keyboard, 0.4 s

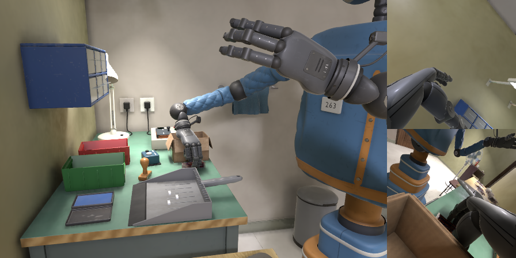R -1 370 981, 3 100 -8, 39 -8 -92, 34, tips 17 19 124, 25 68 125, 6 71 125, -13 40 67. L 108 -31 494, -62 -11 78, 70 38 61, 96, tips 17 13 122, 29 -106 124, 6 -107 125, -18 -107 121. Camera 394, 0 23 97, 100 0 0

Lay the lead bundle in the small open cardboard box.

R> r2 x18 thumb 2 22 -5 index -1 -5 -2 middle 0 -11 -3 ring 0 0 -3
